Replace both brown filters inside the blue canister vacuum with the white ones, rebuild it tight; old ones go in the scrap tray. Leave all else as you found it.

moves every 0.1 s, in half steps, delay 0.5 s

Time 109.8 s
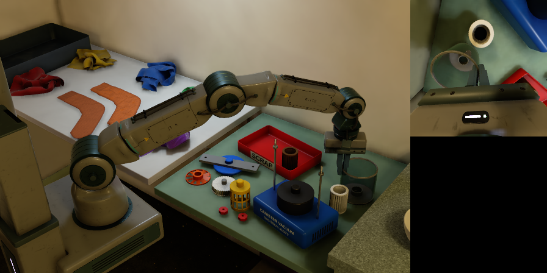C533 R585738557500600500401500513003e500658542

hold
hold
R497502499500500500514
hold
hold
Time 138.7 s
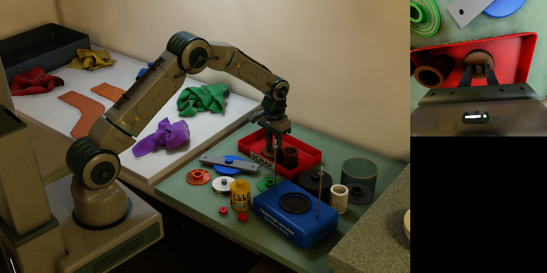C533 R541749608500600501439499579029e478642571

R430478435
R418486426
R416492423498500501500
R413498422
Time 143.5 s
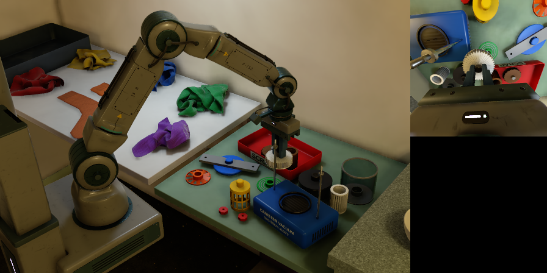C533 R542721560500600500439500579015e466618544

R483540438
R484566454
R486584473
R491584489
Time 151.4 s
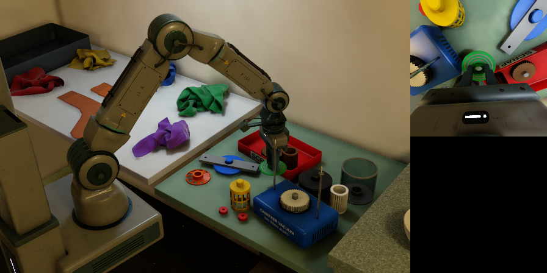C533 R537735568500600500474500597027e469623553

R520514399
R496520402
R481520411
R474516434
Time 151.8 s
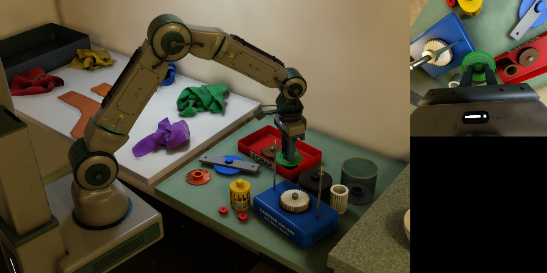C533 R546722559500600500474500597027e469621547

R476516456
R486518481
R494522494
R498516501
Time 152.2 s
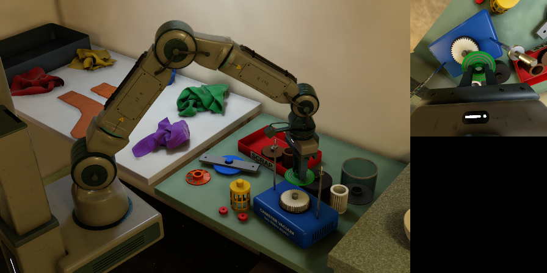C533 R551724538500600500474500597027e472622539

R498508501
hold
hold
R499502503
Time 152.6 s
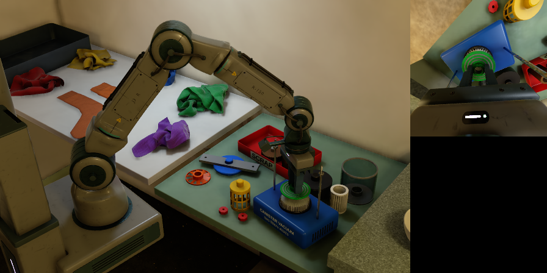C533 R547727528500600500474500597027e471620534

R499504503
R499508503
R499512503
R497512502
R497512502
R498510501
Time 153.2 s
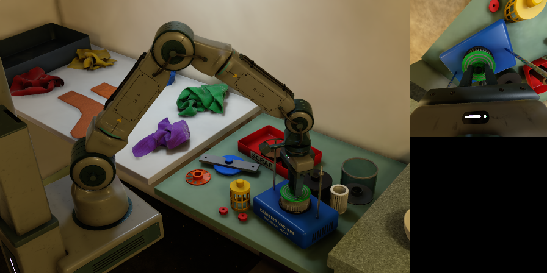C533 R547729528500600500474500597027e472621534

R500512500
R498510501
R498510501
R499510503
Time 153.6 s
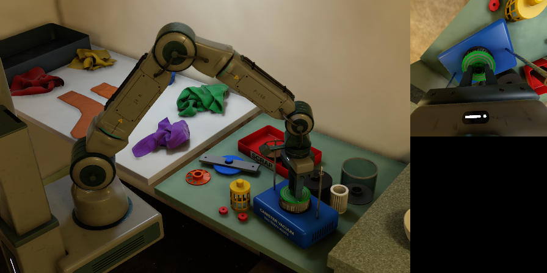C533 R547731528500600500474500597027e473622535

hold
R498502501
hold
hold
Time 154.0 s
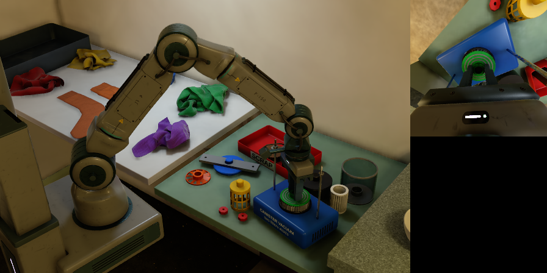C533 R547733528500600500474500597027e474623535

hold
hold
hold
R498502501500500500516
hold
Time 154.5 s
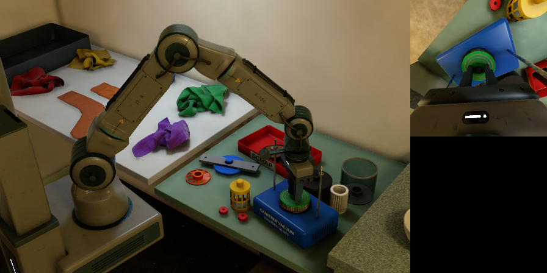C533 R547734528500600500474500597027e474623535

hold
R499500503
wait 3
R498496501
R498488501
R498480501
R499474503
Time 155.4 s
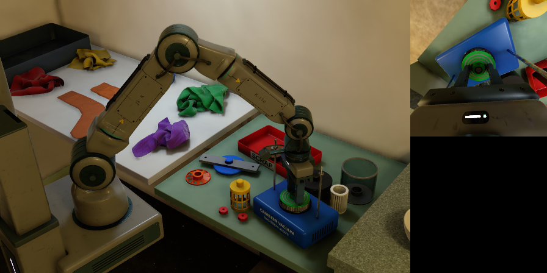C533 R547734528500600500474500597043e474623535

R510470513500498500500
R523468526500494500500
R541476548500486500500
R554484566500478500496
R561498582500472500500
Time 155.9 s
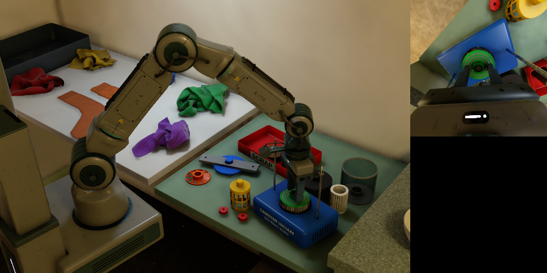C533 R547731528500600500474500597043e473622534

R560510588499470498500
R552524590499470498500
R542536589500472500500
R527550575500476500500
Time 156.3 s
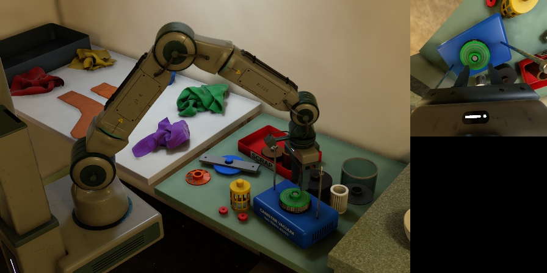C533 R552725532500600500469500595043e474622536

R512558558500482500500
R501550532501490497500
R499538514
R498520504
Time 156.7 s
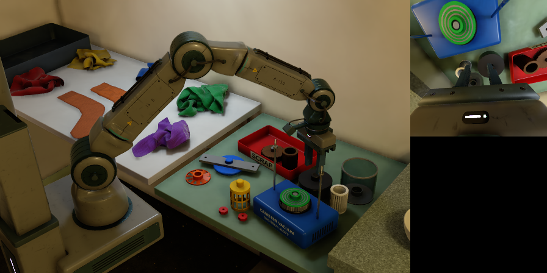C533 R564726550500600500450500587039e482632542

R498508501500500500500
hold
hold
R497516499
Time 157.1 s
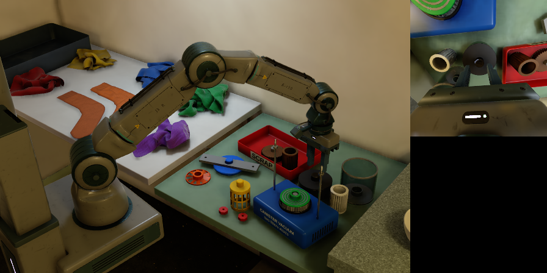C533 R568737562500600500439500579039e488640548

R497530499
R497536499
R498528501
R498516501
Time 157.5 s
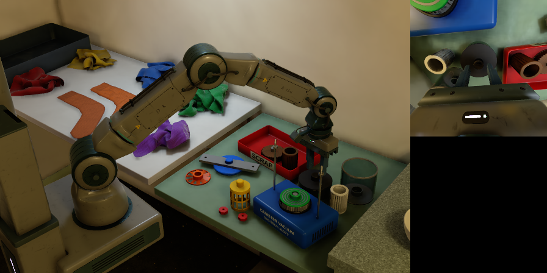C533 R568739562500600500439500579039e489641548

hold
hold
R498500501500500500481
hold
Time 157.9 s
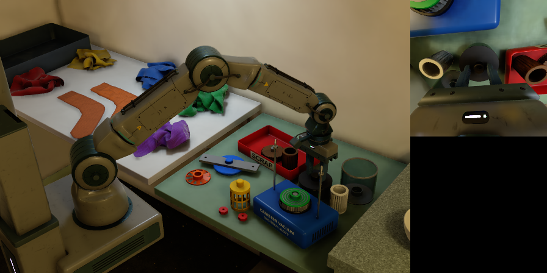C533 R568744562500600500439500579039e490643548

hold
hold
hold
hold
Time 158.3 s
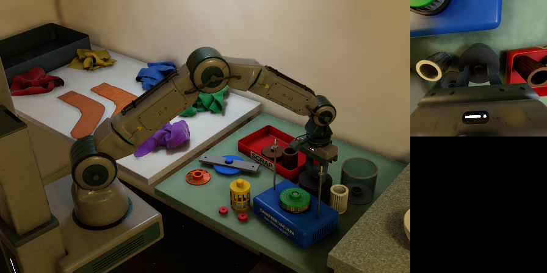C533 R568745562500600500439500579038e491644548

R498484501
R498462501
R498436497
R494418490
R487410475
R478412460
R467424443
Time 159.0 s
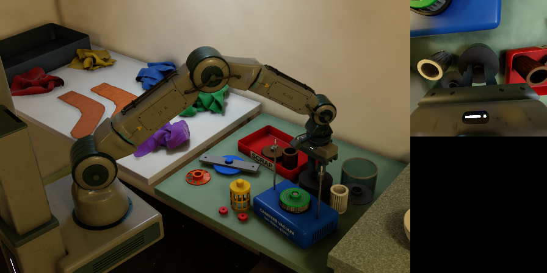C533 R568743562500600500439500579025e490643548

R459436432
R449454423
R446472418
R444492419
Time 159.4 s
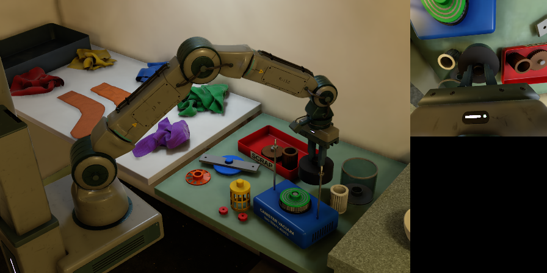C533 R566727558500600500439500579025e485636546

R447504424
R458518442
R472526461
R487540482
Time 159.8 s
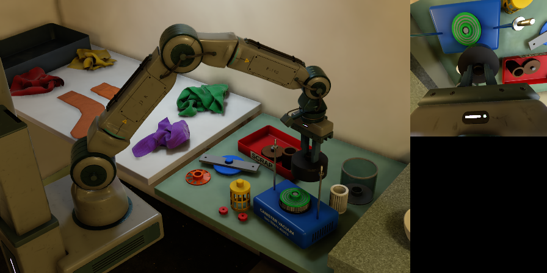C533 R557715543500600500439500579025e476624538

R495546496
R498542501
R499532503
R498516501
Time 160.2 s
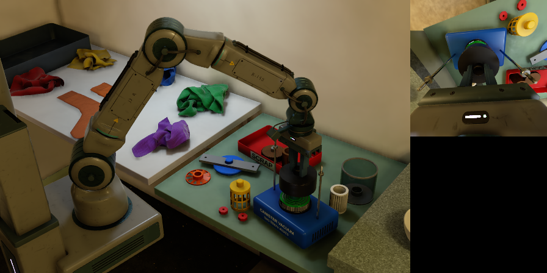C533 R548716529500600500439500579025e468618532

hold
hold
hold
R499504503
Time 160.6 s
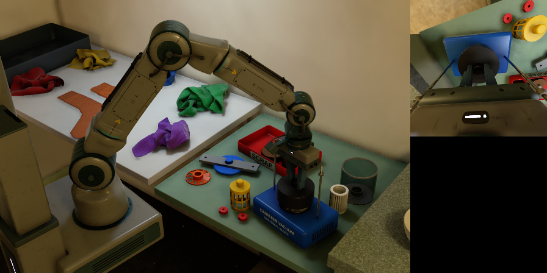C533 R547724528500600500439500579025e470619531

R498508504
R498510504
R498510501
R498510501
R498510501
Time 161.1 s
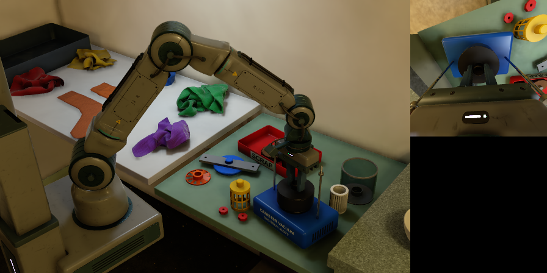C533 R547726528500600500439500579025e471620531

R498508501
R498508501
R498506501
hold
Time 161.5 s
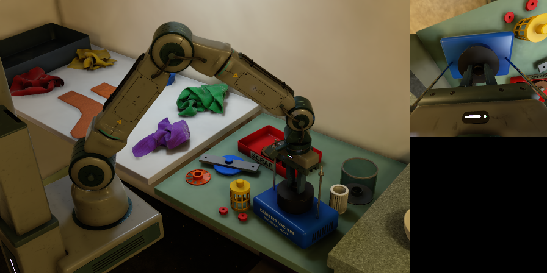C533 R547727528500600500439500579025e472620531

hold
R497504502500502500514
hold
hold
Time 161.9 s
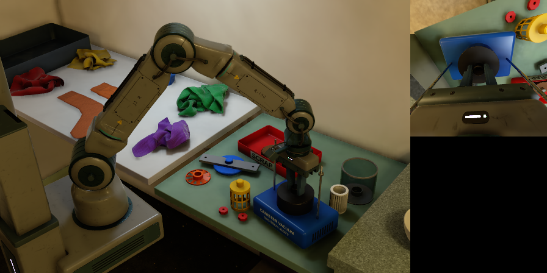C533 R547729528500600500439500579025e472621531

hold
hold
hold
R499494503
R499484503
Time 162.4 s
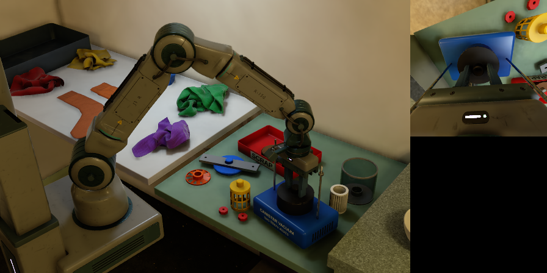C533 R547729528500600500440500580039e472621531

R498474501
R501468502
R510468508500496500500
R522470522500490500500
R543478537500476500500
R561486550500464500479
R573496559498454501500
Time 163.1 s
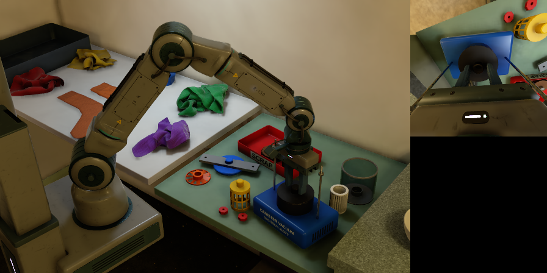C533 R547726528500600500440500580039e471620531

R580502562500448500500
R581506563499446498500
R580510562499448498500
R575516562500450500500
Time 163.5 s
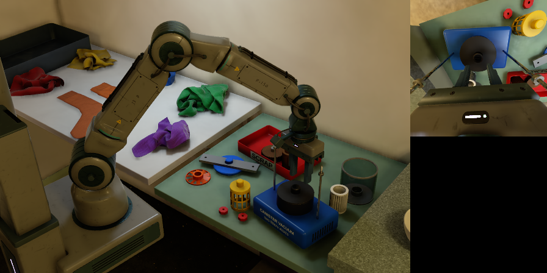C533 R550720530500600500436500577039e472621532

R570522558502454499500
R556528543501466497500
R539530530501480497500
R519530516
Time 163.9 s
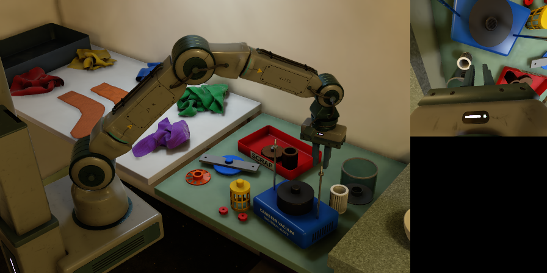C533 R568720544500600500412500547018e484632535

R505528509
R499516503
R497506502
hold
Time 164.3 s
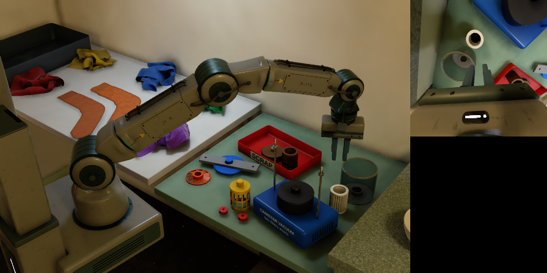C533 R583724555500600500401500517018e496650539

hold
R496512498
R495524496
R495534496
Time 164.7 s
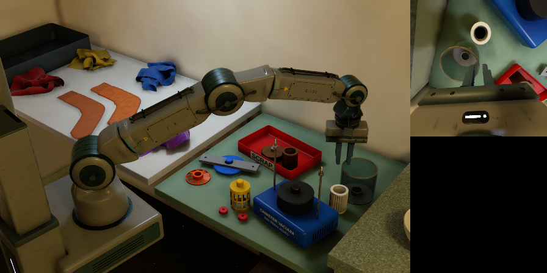C533 R586729557500600500401500513018e499656541

R496538500
R497532502
R498522501
R498512501
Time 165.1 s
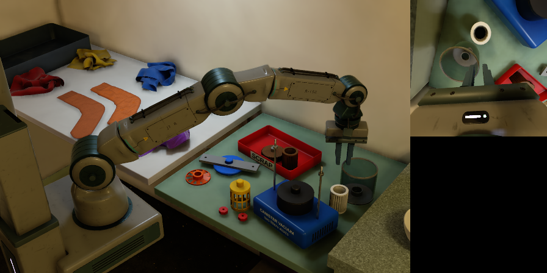C533 R586729557500600500401500513018e499656540

hold
hold
R496500500500498500496
hold
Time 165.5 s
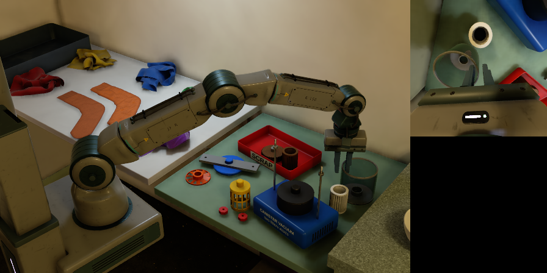C533 R585736556500600500401500513018e500657540

R498502501500500500496
R498502501
R498502501500500500497
hold
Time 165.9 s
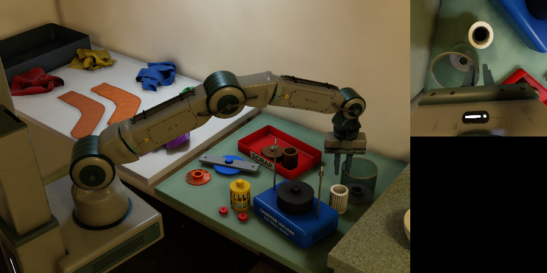C533 R585738556500600500401500513018e500658540

R497500502500500500497
hold
hold
R498500501499500498506
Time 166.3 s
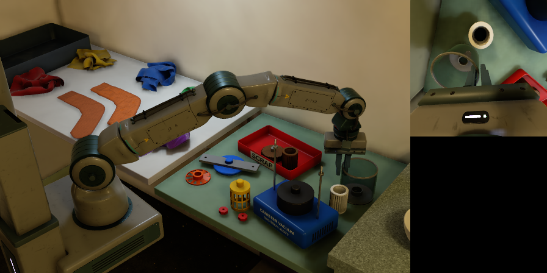C533 R585738556500600500401500513009e500658540

hold
hold
hold
R498500501500500500500
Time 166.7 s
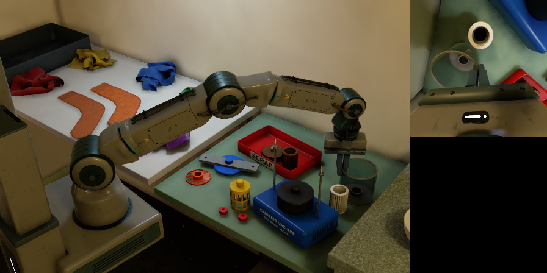C533 R585738556500600501401500513003e500658540

hold
hold
R498480504
R497458507
R491428512
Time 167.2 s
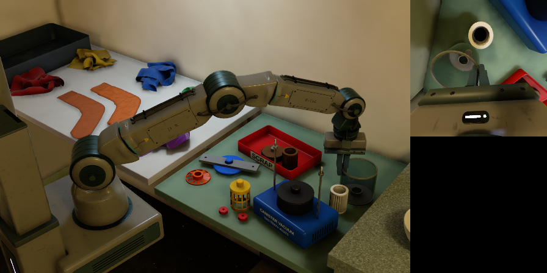C533 R585738556500600500401500513003e500657540

R480412517
R461402509
R440410494
R422424472
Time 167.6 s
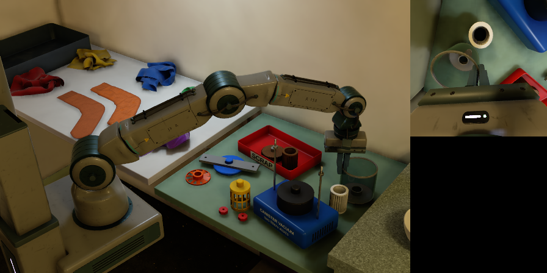C533 R585735556500600500401500513003e500657540

R412438460
R409450450
R409460446
R408470441
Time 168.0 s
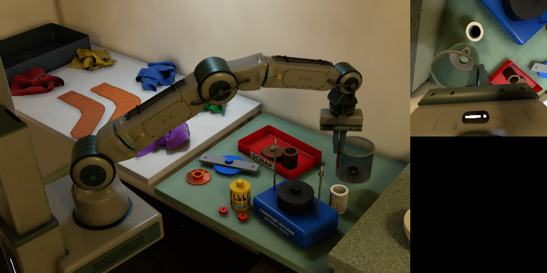C533 R580717558500600500401500513003e495648541

R406478438
R408486437
R415492437498502501500
R431502448
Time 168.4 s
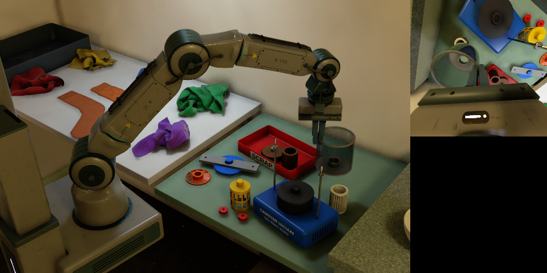C533 R562705550500600500401500513003e479627535

R449512463
R472522482
R490524495
R498518501
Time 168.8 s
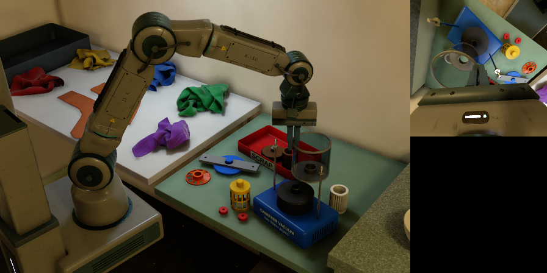C533 R544701536500600501401500513003e461613529

hold
hold
hold
R498502501
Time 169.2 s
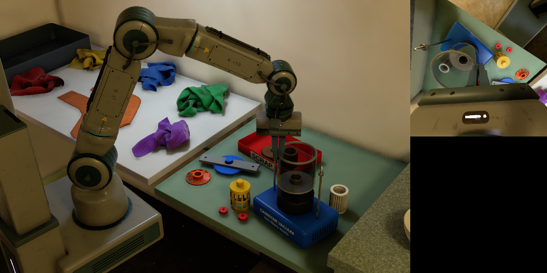C533 R535704530500600500401500514003e453609526

R499506503
R499510503
R499512503
R498512501
R498510501
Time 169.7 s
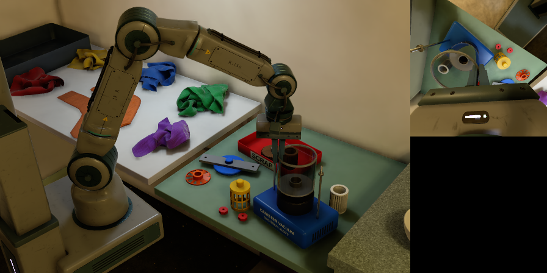C533 R535705530500600500401500514003e453609526

R498510501
R498512501
R498512501
R499512503
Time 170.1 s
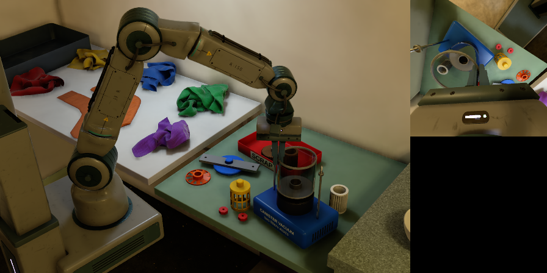C533 R535707530500600500401500514003e454610526

R499510503
hold
hold
R498504501500500500514
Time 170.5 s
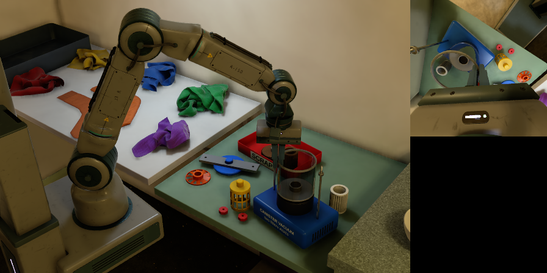C533 R535709530500600500401500514003e455610526

hold
hold
hold
hold
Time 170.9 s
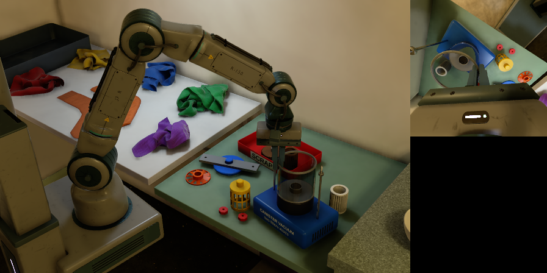C533 R535710530500600500401500514003e456610526

hold
R498490501
R498478501
R498462501
R500454504
R513452511
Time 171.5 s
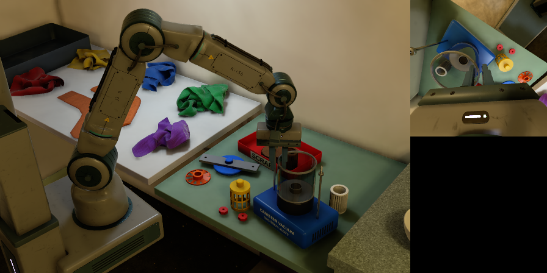C533 R535711530500600500401500514017e456610526

R530456522
R557466536
R579478546498498501540
R594498546500498500540
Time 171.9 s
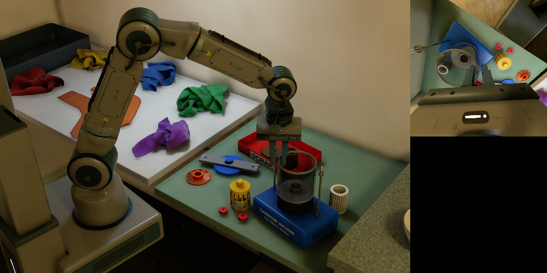C533 R535705529500600500401500514017e454610526

R598518541500500500540
R594538532
R590556525
R578574513
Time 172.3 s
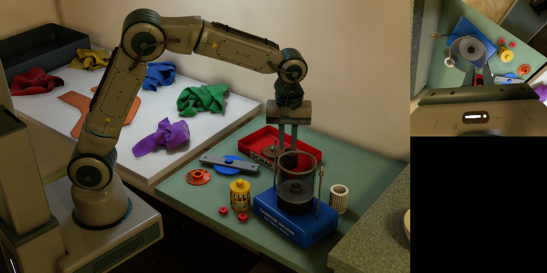C533 R544696535500600500401500514017e456611527

R567586502
R551596492
R538600486
R526596484
